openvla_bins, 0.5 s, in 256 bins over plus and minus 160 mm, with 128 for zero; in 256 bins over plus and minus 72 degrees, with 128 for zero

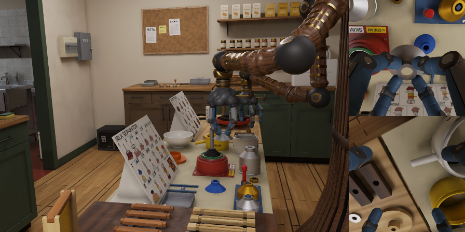R 420 34 1961, 4 98 19, -99 6 -14, 148, tips 0 -84 179, 84 0 179, 0 84 179, -83 0 179. L 201 59 1386, 3 98 19, 55 14 -82, 30, tips 0 25 178, 25 0 179, 0 -25 178, -25 0 178. Base. Camera 1337, -3 -98 -19

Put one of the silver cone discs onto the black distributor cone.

128 128 128 128 128 128 194 128 128 128 128 128 128 128 128 128 128 128 128 110 84 212 128 128 129 20 128 128 128 128 128 128 128 128 128 128 128 128 128 128 128
